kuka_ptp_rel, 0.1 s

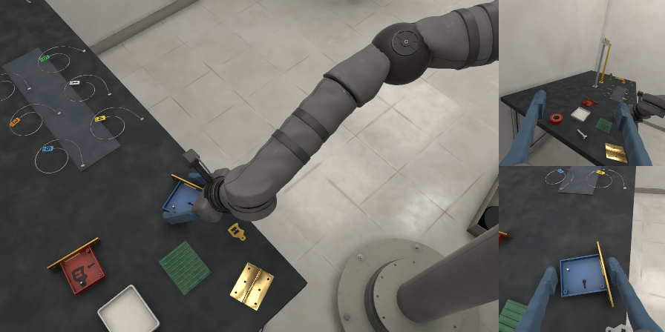R joints 79 -7 -113 44 -146 71 72, 765 -7 23, 62 -22 -75, -34 -94 0, 90. L joints 36 99 -68 137 118 42 119, 506 362 273, 97 -24 -7, -24 -97 -1, 124. Camera 582 325 799, 6 -48 -87, -99 -12 0

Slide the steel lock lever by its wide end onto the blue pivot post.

R: PTP_REL {A1 0.79, A2 0.46, A3 0.35, A4 0.92, A5 0.65, A6 0.55, A7 -0.58}
